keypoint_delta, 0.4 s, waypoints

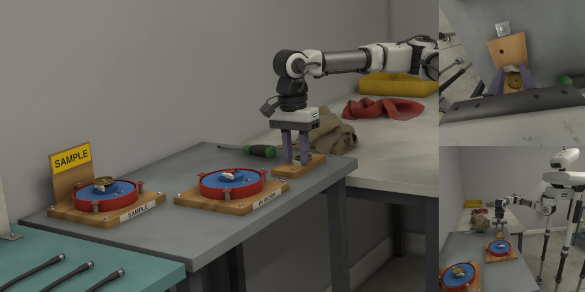R 140 494 1670, 0 100 0, -80 0 60, 32. Base. Camera 526, -2 26 97, 100 9 0

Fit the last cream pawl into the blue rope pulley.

R490465492496499503503499497 B500500500
